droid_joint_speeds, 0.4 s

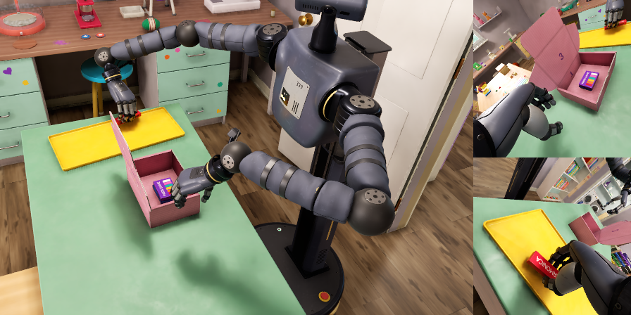R joints 75 55 -90 47 127 -91 -129, 529 -444 892, 11 5 -99, -41 91 0, 24, tips 16 27 124, 21 67 126, 4 66 125, -13 64 122, -27 63 109. L joints 90 61 -92 120 76 -52 34, 489 158 1024, -7 -12 -99, -85 53 0, 37, tips 15 -21 124, 21 -73 125, 4 -73 125, -13 -73 122, -28 -75 109. Torso joints 724. Base. Camera 780 917 1853, -36 -67 -64, -91 42 7

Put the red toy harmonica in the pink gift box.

[0.02, 0.02, 0.01, 0.03, -0.01, -0.01, 0.03, 0.90, 0.000, 0.000, 0.000, 0.000, 0.000, 0.000, 0.000, 0.000, 0.000, 0.000, 0.000, 0.000, 0.000, 0.000, 0.000, 0.00, 0.00, 0.00, 0.00, 0.00, 0.00, 0.00, 0.62, 0.000, 0.000, 0.000, 0.000, 0.000, 0.000, 0.000, 0.000, 0.000, 0.000, 0.000, 0.000, 0.000, 0.000, 0.000, 0.000, 0.000, 0.000, 0.000]
